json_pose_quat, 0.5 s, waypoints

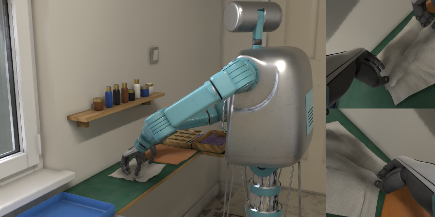R 581 -68 14, -1 1 -100, 100 0 -1, 0, tips 16 41 121, 21 55 124, 4 56 123. L 552 127 33, 0 0 -100, -100 0 0, 23, tips 15 -28 124, 21 -66 125, 4 -66 125. Base. Camera -347 1523 678, 46 -86 -21, -88 -47 -1
{"right": {"position": [0.581, -0.068, 0.014], "rotation": [0.005, -0.708, -0.707, 0.001], "gripper": 0.000, "thumb": [0.016, 0.041, 0.121], "index": [0.021, 0.055, 0.124], "middle": [0.004, 0.056, 0.123]}, "left": {"position": [0.552, 0.127, 0.033], "rotation": [0.000, 0.706, -0.708, 0.000], "gripper": 0.023, "thumb": [0.015, -0.028, 0.124], "index": [0.021, -0.066, 0.125], "middle": [0.004, -0.066, 0.125]}, "base": [0.000, 0.000, 0.000]}

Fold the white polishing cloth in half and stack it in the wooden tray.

{"right": {"position": [0.580, -0.068, 0.012], "rotation": [0.006, -0.708, -0.706, 0.003], "thumb": [0.018, 0.060, 0.113], "index": [0.020, 0.041, 0.118], "middle": [0.005, 0.050, 0.121]}, "left": {"position": [0.549, 0.127, 0.043], "rotation": [0.001, 0.706, -0.708, -0.001], "gripper": 0.045, "thumb": [0.015, -0.017, 0.125], "index": [0.021, -0.077, 0.125], "middle": [0.004, -0.077, 0.125]}}
